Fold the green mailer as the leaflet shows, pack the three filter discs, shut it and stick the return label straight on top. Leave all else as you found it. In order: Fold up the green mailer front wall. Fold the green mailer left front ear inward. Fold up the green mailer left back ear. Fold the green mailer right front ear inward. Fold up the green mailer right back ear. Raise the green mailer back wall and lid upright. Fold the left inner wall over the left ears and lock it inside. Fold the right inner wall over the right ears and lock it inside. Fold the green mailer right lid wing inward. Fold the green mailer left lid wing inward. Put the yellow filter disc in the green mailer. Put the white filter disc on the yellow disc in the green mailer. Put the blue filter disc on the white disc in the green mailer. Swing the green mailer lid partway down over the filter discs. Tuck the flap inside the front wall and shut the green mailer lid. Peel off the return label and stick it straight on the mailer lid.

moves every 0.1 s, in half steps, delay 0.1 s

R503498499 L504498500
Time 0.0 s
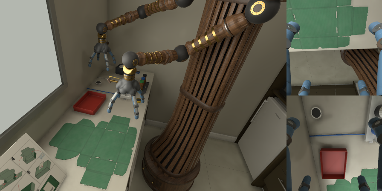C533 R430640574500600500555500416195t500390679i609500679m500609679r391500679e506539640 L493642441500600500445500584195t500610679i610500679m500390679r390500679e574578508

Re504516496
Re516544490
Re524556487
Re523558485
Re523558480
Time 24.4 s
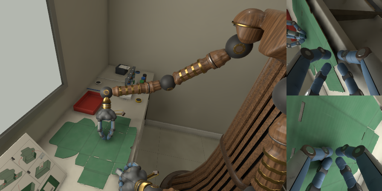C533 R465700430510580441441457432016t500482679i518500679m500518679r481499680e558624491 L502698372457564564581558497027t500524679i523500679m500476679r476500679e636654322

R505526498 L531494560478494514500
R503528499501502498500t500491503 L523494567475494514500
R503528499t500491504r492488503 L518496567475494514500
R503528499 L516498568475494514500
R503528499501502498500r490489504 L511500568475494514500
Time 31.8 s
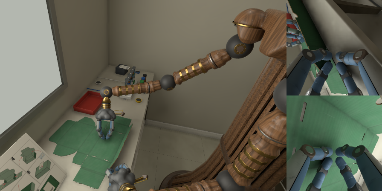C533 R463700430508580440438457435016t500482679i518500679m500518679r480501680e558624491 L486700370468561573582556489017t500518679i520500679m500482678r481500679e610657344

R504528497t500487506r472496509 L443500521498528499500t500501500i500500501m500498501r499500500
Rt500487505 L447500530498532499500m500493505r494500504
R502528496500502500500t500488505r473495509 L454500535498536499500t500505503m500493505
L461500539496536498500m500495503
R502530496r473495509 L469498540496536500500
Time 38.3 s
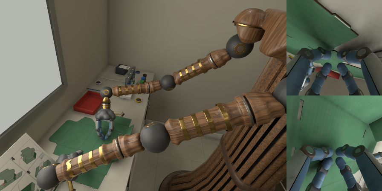C533 R462700430506580440435458437015t500483678i518500679m500518679r482499678e558624490 L436700382506572569467567434026t500523678i523500679m500477679r477500679e525606353

R503536495 L503500513504500500500
Rr464497511 L503498508510500498500t500501501
Rt500484507r465497511 L502498505512500499500
L501496507513502500500t500499500
Rr465498511 L503492508516502499500
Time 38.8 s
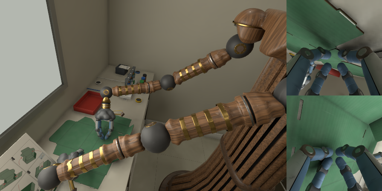C533 R462700430506580440435458437015t500483678i518500679m500518679r482499678e558624490 L436699384505568573468570437029t500526680i524500679m500477679r476500679e524605349

Rt500485507 L505484507519500498500t500497499e483472409
L509478509519500498500t500495498e491474413
R504536493499500502500r465499511 L509476513518500500500t500493497e497482438
L509478518t500492497e499496470
L512490517507502499500t500492497e502502496
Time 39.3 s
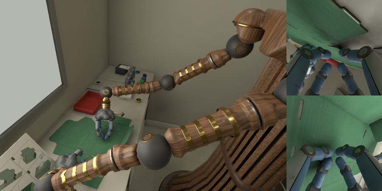C533 R461700430506580440435458437015t500483678i518500679m500518679r482499678e558624491 L436694383505558581468578446031t500527680i524500679m500477679r476500679e522599331

Rt500485507r466499511 Le501504507
Rt500486507
Rr466500511
Lt500501501
Lt500502502
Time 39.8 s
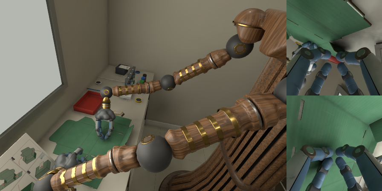C533 R462700430506580440435458437014t500484678i518500679m500518679r482500679e558624491 L436692384505557582467579448023t500519676i524500679m500477679r476500679e521599330

Lt500503502
L509506513502500496500t500504503
L508506515t500505503
Rr467500511 L506506519502500496500t500505503
L504504520502498496500t500505503e505518545
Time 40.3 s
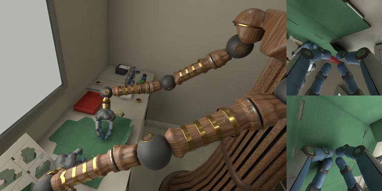C533 R462700430506580440435458437014t500484678i518500679m500518679r482500679e558624491 L436693384505557582469579447024t500521678i524500679m500477679r476500679e522600333

L503502521t500506503e508520555
Re495498491 L504500524503498499500e510524556
L507498526503498499500e514524554
Rt500484507 L507496521501498498500t500500499e515518546
L504490506500496500500t500498499e512516539
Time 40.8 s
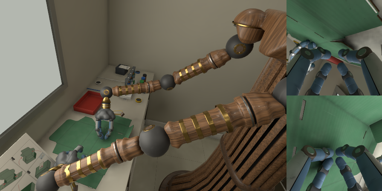C533 R461701431505580440435457437013t500485678i518500679m500518679r483501678e558624491 L436692388504557582471579446030t500527681i524500679m500477679r476500679e524605348

Rr467498511 L505488503t500497499
L505490503502498501500t500498499
Rt500482507 L505492503
Rr467498511 L501496503500500500500
Rr467497511
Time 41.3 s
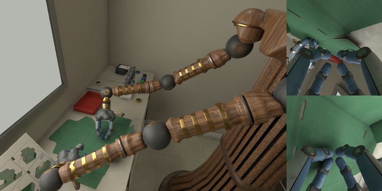C533 R461701430505580440435457437013t500485678i518500679m500518679r483501678e558624491 L437690388502557582471579446027t500524679i524500679m500477679r476500679e527610358

L500500500
Rt500482507
hold
hold
Rr466498511 Le502506492
Le506512487
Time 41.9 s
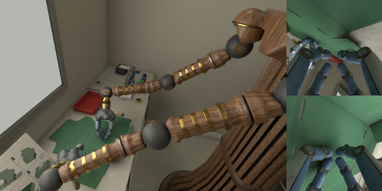C533 R461701430505580440435457438015t500483677i518500679m500518679r483500678e558624491 L437689388502557582471579445027t500524679i524500679m500477679r476500679e528610358

Rt500483508 Le509512482
Rr466499511 Le507512481
Le507510481
Le507510481
Le505508480
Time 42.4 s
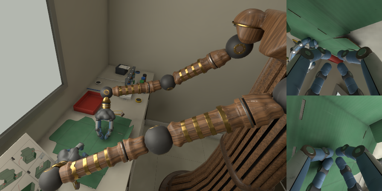C533 R461701430505580440435457437014t500484678i518500679m500518679r483500678e558624491 L437690389502558582471579445027t500524679i524500679m500477679r476500679e530614355

Le505508480
Le505508480
Rt500482508 Le505506480
Rr466498511 Le503506479
hold
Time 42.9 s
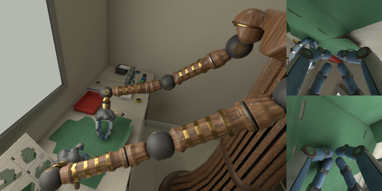C533 R461701430505580440435457437014t500484678i518500679m500518679r483500678e558624491 L437690389502558582471579445027t500524679i524500679m500477679r476500679e532617350

Rt500481508 Le503502479
hold
Le503502477
Le503504475
hold
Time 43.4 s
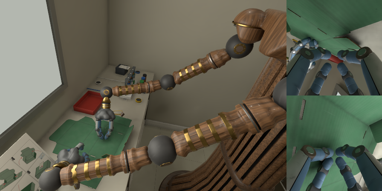C533 R461701430505580440435457437014t500484678i518500679m500518679r483500678e558624491 L437689389502558582471579445027t500524679i524500679m500477679r476500679e533618347

hold
hold
R506536492r466497511 L499502497499498502500
R505540489t500480508 L495508487491494505500
R505546489500502500500 L492516476483490507500
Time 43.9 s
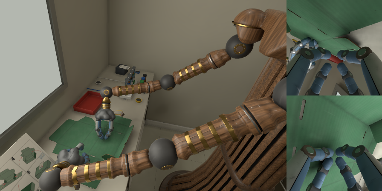C533 R461701430505580440435457437014t500484678i518500679m500518679r483500678e558624491 L437690388501558582471578445027t500524679i524500679m500477679r476500679e534620345

R506552487 L492522476479488505500
R504558487 L492530480479490503500
R504562487 L493538492484496501500
R496504500t500478509r465493511 L496504500500500500500
Rt500476510r463492512
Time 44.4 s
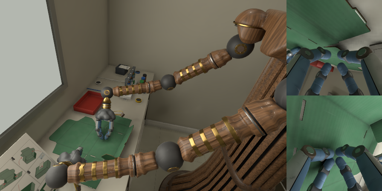C533 R461701431504580440434457438012t500486676i518500679m500518679r484503678e558624491 L435697383493570571473567431027t500524679i524500679m500477679r476500679e540626347

R499510497500500500500
Rt500485506r471494508
Rt500488505r472495507
Rt500489505r473495507
R507524499t500490504r475495507 L502506501498500499500
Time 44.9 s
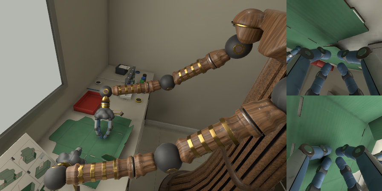C533 R460699430504580440434457438021t500477681i518500679m500518679r477500682e558624492 L434694383493569572473568432027t500524679i524500679m500477679r476500679e541627347

R506530496t500491504r476495506 L502514501494500499500
R506536496t500492504r477494506 L501520503493500501500
R504542496t500492503r478494506 L501522503496500500500
R503542495t500491504r479492506 L501518507
Rt500490504r479490507 L501510516
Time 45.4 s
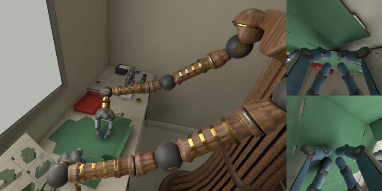C533 R460700431504580440434457438015t500483678i518500679m500518679r478504680e557624491 L435698384493571570473566430027t500524679i524500679m500477679r476500679e541626348

R506536492r479489508 L503502517502500501500
Rr479488508 L503494513506500501500
Rt500488506r479488508 L504490511509500500500
Rr479488508 L505488509511500501500t500497499
Rr479487508 L504490511513502502500t500496499
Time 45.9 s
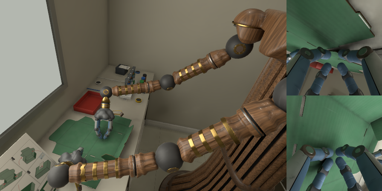C533 R459701431504580440434457438014t500484677i518500679m500518679r480503679e557624491 L435697385492570571473568431030t500526679i524500679m500477679r476500679e542627348

Rr480487508 L504490511513502500500
Rt500487506r480486508 L505488513513500500500t500495499
L505486516513500500500
Rr480485508 L506490514511502501500
Rt500487507
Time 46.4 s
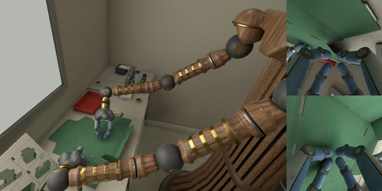C533 R459700431503580440434457438015t500483678i518500679m500518679r481502679e557624491 L436692386491561578472574439024t500520678i524500679m500477679r476500679e542628348

Rr481485508 L505502509t500502502
Rr481484508 Lt500502501
Rr481484507 Lt500502501
Rt500486506r481483507
Rr481483506 L503494513495500497500t500501500
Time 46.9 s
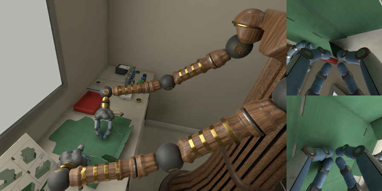C533 R459700431503580440434456439014t500484678i518500679m500518679r481502680e558624491 L436692388492560580471575440027t500523679i524500679m500477679r476500679e542628348

L506482532487500498500
Rr481482506 L508472546482500496500t500500499
L507470553482500491500
Rt500486506 L505478554487498487500
Rr481481505 L503486553493498483500
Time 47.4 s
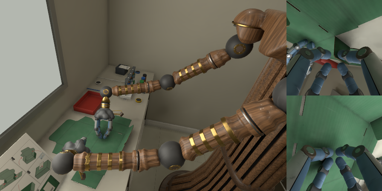C533 R459700431503580440434456438014t500484678i518500679m500518679r481502680e557624491 L438688396494569572474569432029t500525679i524500679m500477679r476500679e546630354

L502496555498498481500t500498499
Rr482481505 L502504555501496480500
Rt500485506 L504516551500498482500
Rr482480505 L503524548499498484500
L505534540499498488500
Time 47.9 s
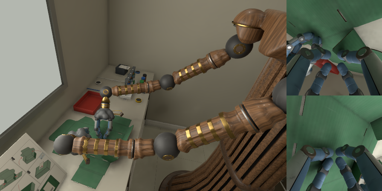C533 R459700431504580440435456438014t500484678i518500679m500518679r481501679e557624491 L439688412505572569489569429027t500523678i524500679m500477679r476500679e538622360

Rr483480506 L508540533
L505518512
Rr483479506 L497478483501500503500
L493458456500500509500t500500501
L494462444502502514500t500501501
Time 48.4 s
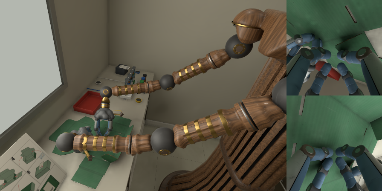C533 R459700431503580440435456438015t500483678i518500679m500518679r481501679e557624491 L440691416507572569492570429026t500523678i524500679m500477679r476500679e537621361

L498478437502504519500
L496488431502504523500
Rr484479505 L498498450500504518500
Rt500485507e498504472 L500502478
Rr484478505e501510462 L500500496499500502500
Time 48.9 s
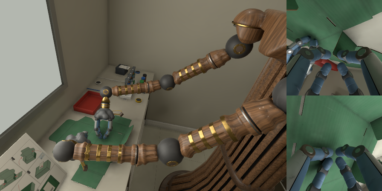C533 R459700431503580440435456438015t500483678i518500679m500518679r481501679e557624491 L438686400497572570478567429027t500524679i524500679m500477679r476500679e545630356

Re501512462
Rt500486507e502510465
Re502510465
Re501508467
Re501508467
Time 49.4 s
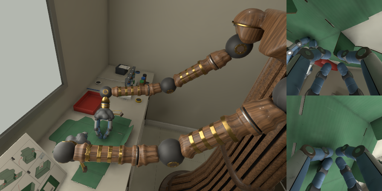C533 R459700431504580440435456438015t500483678i518500679m500518679r482499679e559627483 L438685399496572569477567429027t500524679i524500679m500477679r476500679e545630355

Re499506466
Rr484480506e500506469
Re500504469
R516510495499502497500 L497494501498498495500
R521468497499504497500 L496486500495492484500
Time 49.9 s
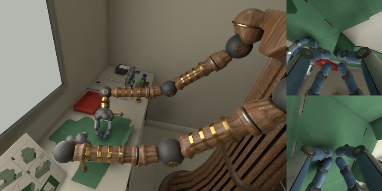C533 R459700431503580440435456438015t500483678i518500679m500518679r482499679e559628478 L438685399496572569477567429027t500524679i524500679m500477679r476500679e545630355

R533440510499512497500r484484504 L496478500491488478500
R546432529496522500500t500502499r491494502 L497474501491488478500
R558440540492528503500t500510495r508509497 L505474503491488478500
R562454542490534502500t500511495r514514495 L509478504488486479500
R561468544490536502500r513512495 L513484506488486479500
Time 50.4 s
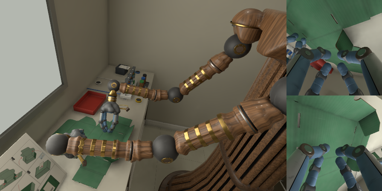C533 R469686436492578438425454453021t500477681i518500679m500518679r472486683e582644479 L437680399504577563500563423027t500524679i524500679m500477679r476500679e539624357

R559476543490534502500t500503499r507511497 L515488505490484479500
R560480541490534502500r503507499 L521490508489482481500
R564484538491536500500 L526492511486482482500e508504524
R567488535490536502500 L531492513488480483500
R572494531492536503500 L536496513488480483500
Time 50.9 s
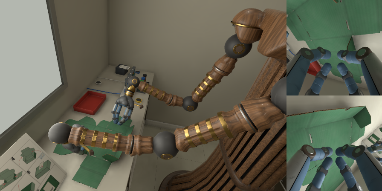C533 R485680447469573438415450484017t500481679i518500679m500518679r482500679e610655473 L442677401509583555524552418027t500524679i524500679m500477679r476500679e542626362

R579502526492536503500 L536500513487480485500
R584510519491534505500 L536500518487482485500
R588520512493534505500 L539508524487482485500
R589530500493532505500 L541518534488484488500
R590538493493530505500 L541530538489488490500
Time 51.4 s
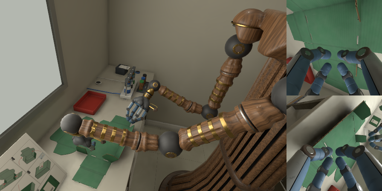C533 R506682453447567447417447516017t500481679i518500679m500518679r482500679e645657459 L452679406511588547546537419027t500524679i524500679m500477679r476500679e549631367

R589550492495530506500e638470455 L536544545492494494500
R572564495495528506500e619468481 L528558543495498497500
R522578504496518504500e553486502 L518572527
R483576512499510502500 L507568512499500502500
R479544507 L501542503
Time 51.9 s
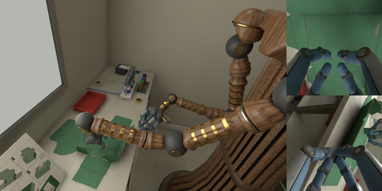C533 R520699453433561458426444537017t500481679i518500679m500518679r482500679e666652454 L460694416513590542550531419027t500524679i524500679m500477679r476500679e554634370

hold
R501502498500500500500t500501499
Rr494497503
Rr493496503
Rt500501500r493495503
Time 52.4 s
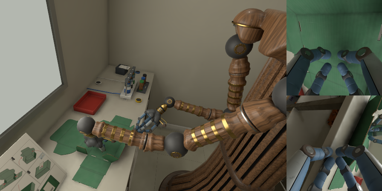C533 R518702453433562459426444537016t500482679i518500679m500518679r486503677e666653454 L460697416512590542550531419027t500524679i524500679m500477679r476500679e554634370

Rr492495503
Rr491495504 L503498499
Rr490494504 L503496499
hold
Rr489493504
Rr489493504
Rt500502499r488492504
R497500501r488492505 L503506499
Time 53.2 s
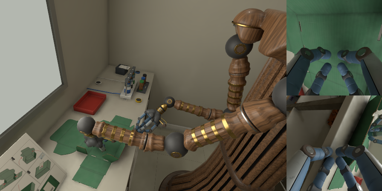C533 R518702453433562459426444537017t500481679i518500679m500518679r485502677e666653454 L460697416512590542550531419027t500524679i524500679m500477679r476500679e554635370

R495496502r487492505 L505518498
R492494503497500501500r487492505 L505526498
R489492504t500504498r487493505 L504526500
R473492509499494502500t500506497r487495505 L504518500
R452496516499486502500t500508496
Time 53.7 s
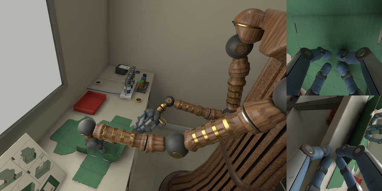C533 R517700454435562457424445536023t500475682i518500679m500518679r481495679e663654455 L461701415512590542550531419024t500520677i524500679m500477679r478499678e555635369

R430500524499482502500t500512495 L503514504500500500500t500505502
R415504527502484505500t500514494r493501503 Lt500506503r497503501
R495504502500500500500t500521492i494500497m500493497r509505496 L495506502t500507503 B500500500
R501510498502506501500t500527490i493500496m500493496r516506493 L491506500t500508504
R491504496t500519492 L496506500500500500500r496503502
